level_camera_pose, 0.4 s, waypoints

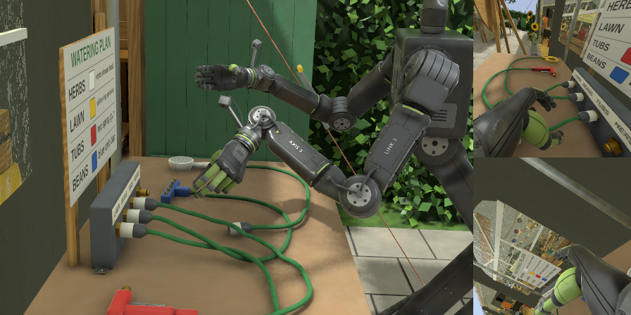R -40 290 1825, -14 -16 -98, -99 3 14, 96, tips 15 -12 123, 21 106 124, 4 106 125, -13 107 122, -28 104 102. L -74 486 1400, -71 70 -4, -5 1 100, 47, tips 14 -16 124, 24 -78 125, 6 -79 125, -10 -41 66, -21 -39 59. Camera 600, 1 28 96, 100 -3 0
R490572706486484402401503514096t500500500i500500500m500500500r500500500l500500500 L481621600429570496495501600047t500500500i500500500m500500500r500500500l500500500

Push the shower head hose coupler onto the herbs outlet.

L511623603426566491489500599048
